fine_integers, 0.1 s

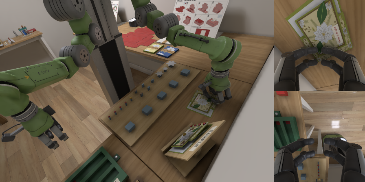R 300 -515 910, 0 4 -100, -100 -1 0, 22, tips 18 -19 131, 18 19 130, -18 19 131, -18 -19 130. L 624 69 809, 4 8 -100, -92 40 0, 8, tips 18 12 130, 18 -12 130, -18 -12 130, -18 12 130. Base. Camera 731 -429 1312, -60 43 -67, 70 69 -18
29974,-51542,91009,-22097,21978,391,2223,1842,-1927,13074,1842,1896,13044,-1842,1943,13088,-1842,-1891,13025,62382,6867,80913,-16822,25649,685,764,1829,1152,13044,1842,-1212,13035,-1842,-1183,13050,-1842,1227,13025,0,0,0

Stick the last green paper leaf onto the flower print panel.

29974,-51539,91013,-22097,21978,393,2179,1842,-1995,13088,1842,1906,13036,-1842,1940,13013,-1842,-1889,13010,62379,6865,80909,-16822,25649,686,107,1829,852,13044,1842,-712,13034,-1842,-683,13050,-1842,727,13025,7,5,4
